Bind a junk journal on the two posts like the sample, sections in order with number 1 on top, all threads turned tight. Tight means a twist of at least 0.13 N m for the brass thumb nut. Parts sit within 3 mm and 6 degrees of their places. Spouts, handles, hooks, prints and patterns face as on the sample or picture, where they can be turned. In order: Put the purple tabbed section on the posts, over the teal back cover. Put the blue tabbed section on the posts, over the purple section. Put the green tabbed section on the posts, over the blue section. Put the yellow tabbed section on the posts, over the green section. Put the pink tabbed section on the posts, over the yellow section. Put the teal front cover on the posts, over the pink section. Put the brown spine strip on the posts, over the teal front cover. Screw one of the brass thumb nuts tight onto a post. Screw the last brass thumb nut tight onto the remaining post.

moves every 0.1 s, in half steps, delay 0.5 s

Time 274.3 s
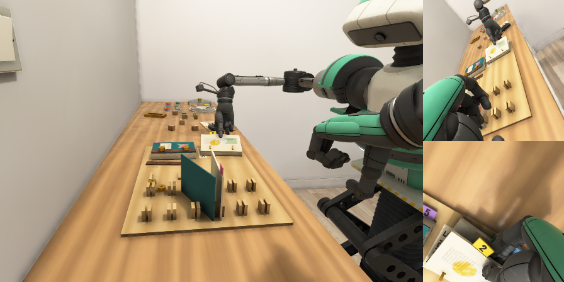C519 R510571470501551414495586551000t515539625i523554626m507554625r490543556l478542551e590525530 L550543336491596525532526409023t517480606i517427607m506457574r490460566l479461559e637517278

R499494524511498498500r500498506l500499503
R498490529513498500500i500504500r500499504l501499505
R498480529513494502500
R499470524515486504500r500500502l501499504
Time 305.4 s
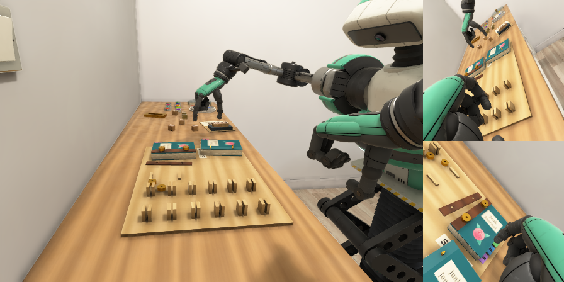C519 R497551464500600501414501449053t515501624i515594625m506544574r490540566l479539559e584517528 L550543336491596525532526409023t517480606i517427607m506457574r490460566l479461559e637517278

R455514418497470500500
R456516419497470500500
R453516419498470503500e433502424
R453516419498470503500
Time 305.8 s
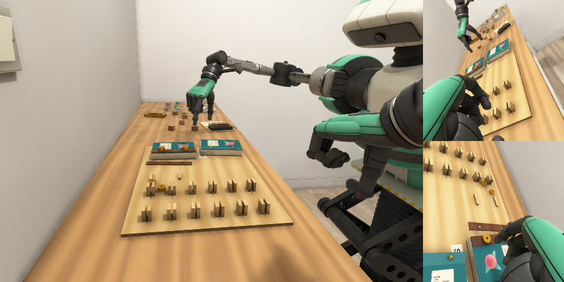C519 R492552456499600500452499413053t515501624i515594625m506544575r490540566l479539559e575517523 L550543336491596525532526409023t517480606i517427607m506457574r490460566l479461559e637517278

R455516423498470503500
R460522430499472502500
R468528443499476502500
R477536457499480502500
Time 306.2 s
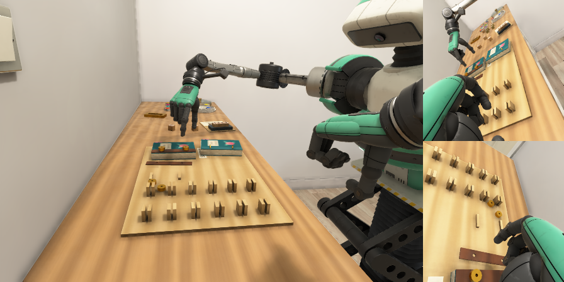C519 R482556438500600498473498404053t515500624i515594626m506544575r490540566l479539559e558519509 L550543336491596525532526409023t517480606i517427607m506457574r490460566l479461559e637517278

R485544476499484502500
R494552491499488502500
R498538499499492502500
hold
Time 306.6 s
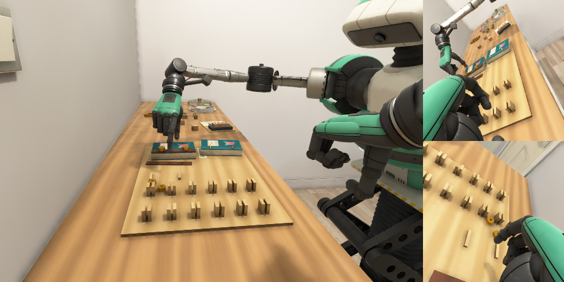C519 R473560421500600497495497400053t515500624i515594626m506544575r490540566l479539559e545520489 L550543336491596525532526409023t517480606i517427607m506457574r490460566l479461559e637517278

hold
hold
hold
hold
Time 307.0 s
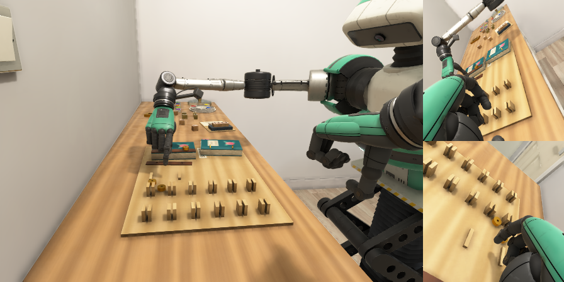C519 R470570417500600496507496400053t515500624i515594626m506544575r490540566l479539559e541525477 L550544336491596525532526409023t517480606i517427607m506457574r490460566l479461559e637517278

R500514500
R500528497
R500528497
R501518496e500502497
R502510487e499498494
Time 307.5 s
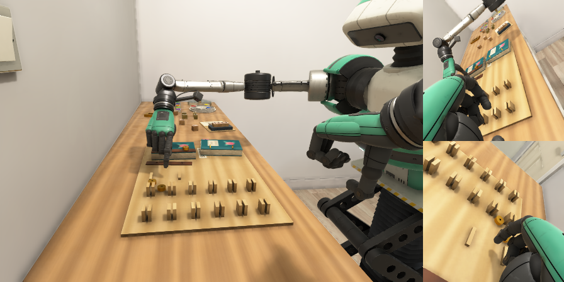C519 R470571417499600496507496400053t515500624i515594626m506544575r490540566l479539559e541526477 L550543336491596525532526409023t517480606i517427607m506457574r490460566l479461559e637517278

R503502477e497498488
R502502474
R501502473t500502500
R502500471t500503500
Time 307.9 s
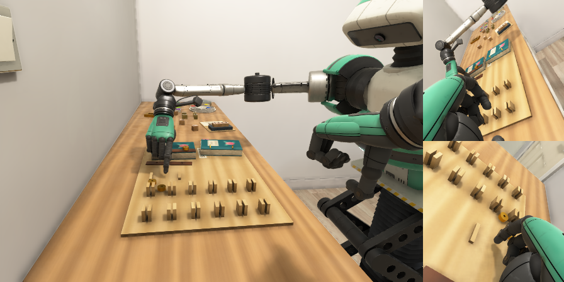C519 R470575416499600496507496400053t515500624i515594626m506544575r490540566l479539559e541528476 L550544336491596525532526409023t517480606i517427607m506457574r490460566l479461559e637517278

R502498474
R501486486t501503500
R501474496t500501500
R500478500t500499500
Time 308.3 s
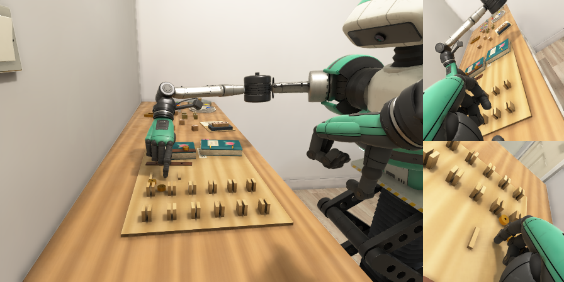C519 R471577412499600496507496400055t515498624i515594626m506544575r490540566l479539559e541527474 L550544336491596525532526409023t517480606i517427607m506457574r490460566l479461559e637517278

hold
hold
hold
R500502523498500499500
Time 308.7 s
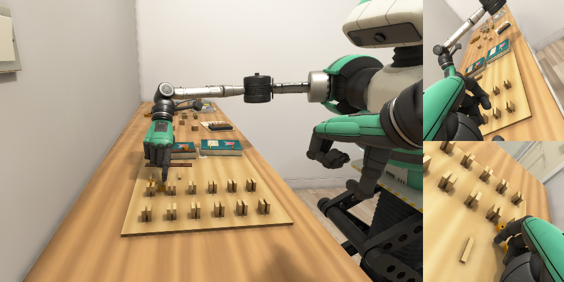C519 R471576407499600496507496400053t515501624i515594626m506544575r490540566l479539559e540527471 L550544336491596525532526409023t517480606i517427607m506457574r490460566l479461559e637517278

R499504544
R497506553497502500500
R497506550
R499508532
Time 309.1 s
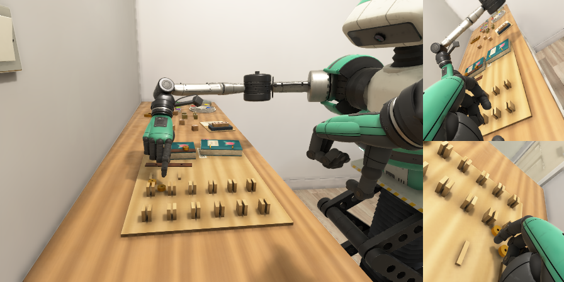C519 R471573407499600496507496400053t515500624i515594626m506544575r490540566l479539559e540526471 L550543336491596525532526409023t517480606i517427607m506457574r490460566l479461559e637517278

R500510510
R501512498
R500510497
R502506491
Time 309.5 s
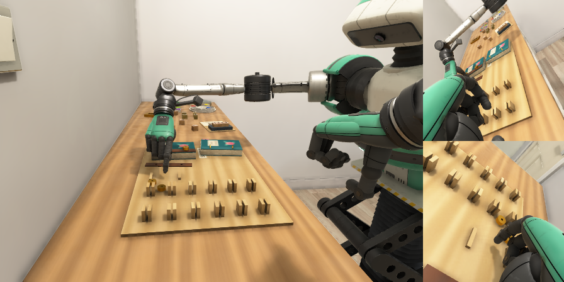C519 R470574416499600494506494400053t515500624i515594626m506544575r490540566l479539559e541527476 L550543336491596525532526409023t517480606i517427607m506457574r490460566l479461559e637517278

R502502484e496494492
R501500478
R501500478
R501500478
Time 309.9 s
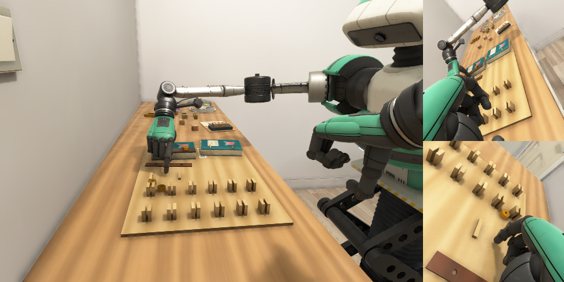C519 R470577418499600494506494400053t515500624i515594626m506544575r490540566l479539559e542528478 L550544336491596525532526409023t517480606i517427607m506457574r490460566l479461559e637517278

R503496480t500502501
R502486491
R500476500t500501500
R499480504
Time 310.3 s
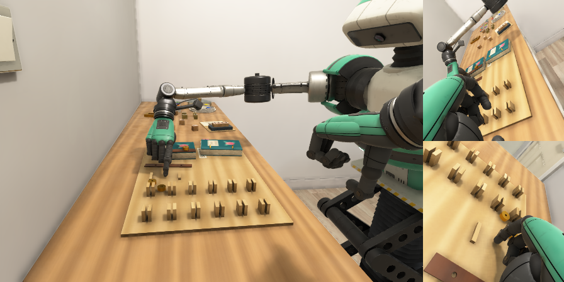C519 R470577416499600494506494400054t515499624i515594626m506544575r490540566l479539559e541528476 L550543336491596525532526409023t517480606i517427607m506457574r490460566l479461559e637517278

hold
hold
hold
R502500507t500504499i500495498
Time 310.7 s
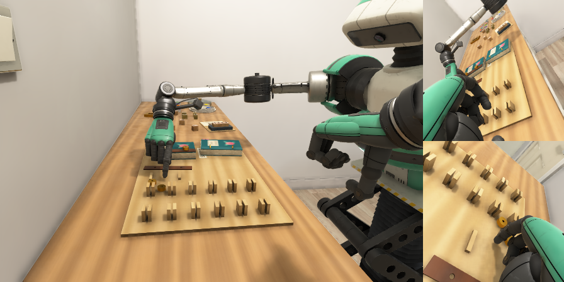C519 R471576412499600494506494400053t515500625i515594626m506544575r490540566l479539559e541527474 L550544336491596525532526409023t517480606i517427607m506457574r490460566l479461559e637517278

R504500511502498504500t501508494i500489489
R505500514502498507500t500512485i500487483
R506500512t501510484i501490485
R506500515502500504500t500509489i501491493
R506500512504500505500t500504495i500497498
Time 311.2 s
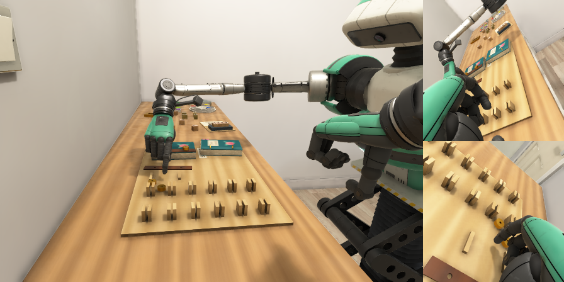C519 R471574412499600494507494400052t515501624i515593625m506544575r490540566l479539559e541527475 L550544336491596525532526409023t517480606i517427607m506457574r490460566l479461559e637517278

R505500514504500505500t500503498i500496500
R505500514504498505500t500502500i500499500
R505500514502498504500t500503499i500497499m500500499r500500499
R504500511502500504500t500501500i500499500
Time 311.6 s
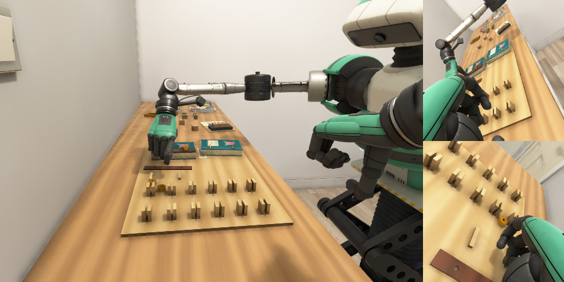C519 R472574415496600495508496400030t516515609i516577608m506544575r490540566l479539559e542527479 L550543336491596525532526409023t517480606i517427607m506457574r490460566l479461559e637517278

R502500507i500498500
Rt501504500i501495499m500500498r500501498l500501498
Rt501501500i500500501m500500501r500501500l500501500
Rt501501500i500502500m500500501r500500501l500500501
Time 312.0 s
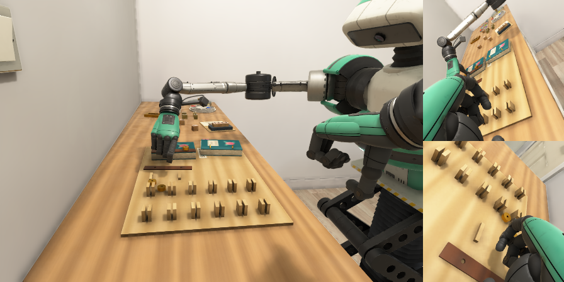C519 R472574418492600498508499400024t516519607i517573608m506544575r490540566l479539559e543526484 L550543336491596525532526409023t517480606i517427607m506457574r490460566l479461559e637517278

R502502501
R502512501t500501500i500501500
R500524500
R500528500e500504497
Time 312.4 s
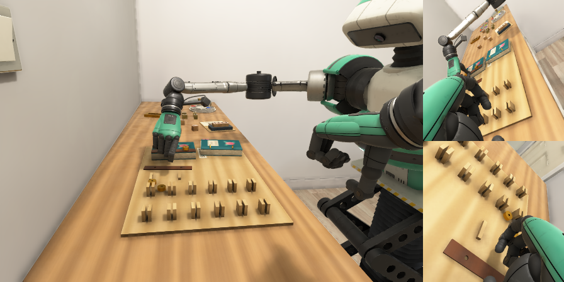C519 R473574420490600499508499400019t516522606i517569607m506544573r490540565l479539558e544526486 L550543336491596525532526409023t517480606i517427607m506457574r490460566l479461559e637517278

R500526500
R500522500
R500520500
R500510500
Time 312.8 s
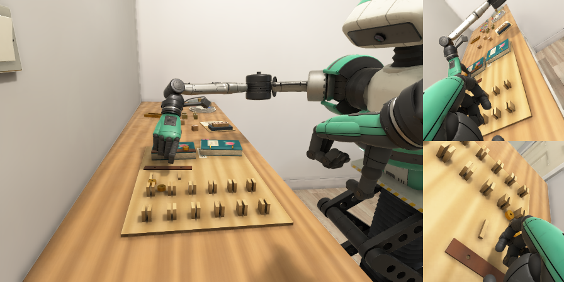C519 R473576420490600499508499400020t517523606i517571607m506544574r490540566l479539560e544527486 L550543336491596525532526409023t517480606i517427607m506457574r490460566l479461559e637517278

hold
hold
Rt500505500i500496500
hold
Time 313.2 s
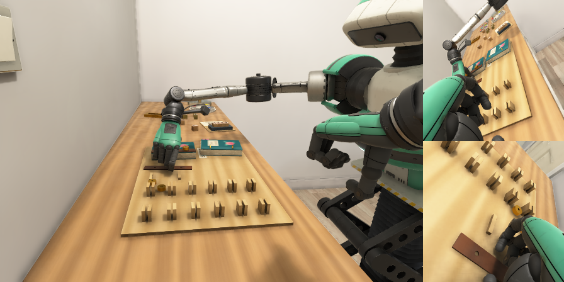C519 R473582420491600499508499400019t517523606i517572608m506544574r490540566l479539560e544528485 L550543336491596525532526409023t517480606i517427607m506457574r490460566l479461559e637517278

Ri500496500
Ri500496501
Ri500496501
Rt501501500i501495500
Rt501502500i501495500
